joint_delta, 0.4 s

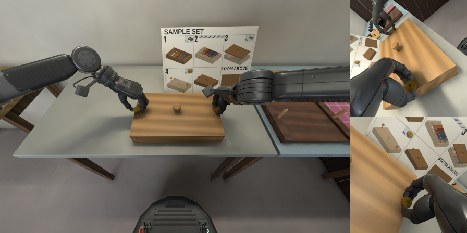R joints 127 46 -123 123 61 -62 86, 496 -171 76, -1 1 -100, 100 0 -1, 20, tips 14 29 124, 24 64 125, 6 64 125, -10 42 56, -22 42 51. L joints 105 50 -97 95 122 -62 -53, 499 156 76, 0 0 -100, 1 100 0, 21, tips 15 -28 124, 24 -64 125, 6 -64 125, -11 -43 56, -22 -41 51. Torso joints 180. Base. Head 0 43. Camera 160 -1 472, 60 0 -80, 0 -100 0

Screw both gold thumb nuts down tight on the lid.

R462330550398652190966485t502511497i499494498m500495498r500500500l500500500 L472338537286567159027485t501494499i499505499m500503499r500500500l501501501 T499 B500500500 E499500
